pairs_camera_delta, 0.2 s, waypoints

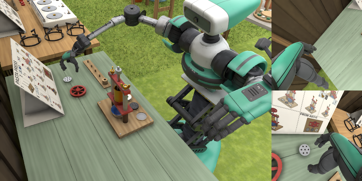R -385 -127 1250, -4 73 68, -97 -19 16, 63, tips 15 8 125, 24 86 125, 6 86 125, -10 40 66, -21 39 60. L 226 84 525, -3 74 67, 97 -13 19, 96, tips 15 12 123, 21 -106 124, 4 -106 125, -13 -107 122, -28 -104 102. Base. Camera 1592, 3 -74 -67

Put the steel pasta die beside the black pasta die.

R: position x=-25 y=+27 z=+12 rotation rx=-0.5 ry=-0.6 rz=+0.3 grip=+1 thumb thumb_x=+0 thumb_y=+0 thumb_z=+0 index index_x=+0 index_y=+0 index_z=+0 middle middle_x=+0 middle_y=+0 middle_z=+0 ring ring_x=+0 ring_y=+0 ring_z=+0 little little_x=+0 little_y=+0 little_z=-1 | L: position x=+0 y=+0 z=+0 | base forward=+0 left=+0 turn_left=+0.0
